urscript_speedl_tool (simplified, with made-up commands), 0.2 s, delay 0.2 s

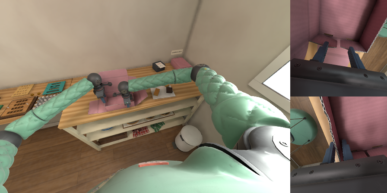R -143 675 483, 0 100 0, -24 0 97, 20. L -341 631 514, 0 100 0, 24 0 -97, 54. Base. Head -15 49. Camera 712, 0 76 65, 100 0 0

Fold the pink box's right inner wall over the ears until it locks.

right: speedl(in_tool([-0.004, -0.007, -0.129, 0.00, 0.00, 0.04]), a=5)
right: rq_move(209)
left: speedl(in_tool([0.000, 0.000, 0.000, 0.00, 0.00, 0.00]), a=5)
left: rq_move(126)
set_base([0.000, 0.000, 0.00])
set_head([0.00, 0.00])
